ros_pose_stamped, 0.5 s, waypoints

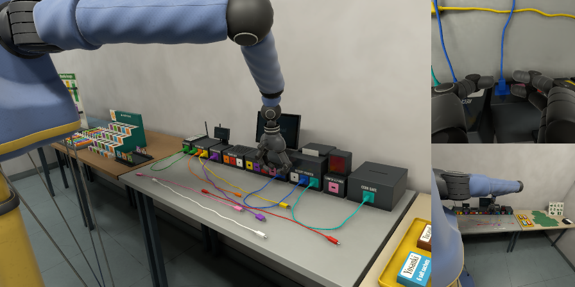R 669 -640 60, 10 2 -99, 29 96 5, 31, tips 0 -28 158, 15 26 160, -15 26 160. Base. Camera -368 -1119 570, 77 56 -31, 57 -82 -9
pose: {position: {x: 0.6687, y: -0.6402, z: 0.0601}, orientation: {x: 0.147, y: 0.988, z: 0.019, w: 0.046}}
gripper: {position: 0.0311}
thumb: {thumb_x: 0.0000, thumb_y: -0.0276, thumb_z: 0.1581}
index: {index_x: 0.0152, index_y: 0.0261, index_z: 0.1600}
middle: {middle_x: -0.0152, middle_y: 0.0260, middle_z: 0.1600}
base: {forward: 0.0000, left: 0.0000, turn_left: 0.000}

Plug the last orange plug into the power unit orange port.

pose: {position: {x: 0.6090, y: -0.6148, z: 0.0686}, orientation: {x: 0.429, y: 0.902, z: -0.009, w: 0.047}}
gripper: {position: 0.0313}
thumb: {thumb_x: 0.0000, thumb_y: -0.0279, thumb_z: 0.1584}
index: {index_x: 0.0152, index_y: 0.0269, index_z: 0.1600}
middle: {middle_x: -0.0152, middle_y: 0.0259, middle_z: 0.1601}
base: {forward: 0.0001, left: 0.0000, turn_left: 0.001}
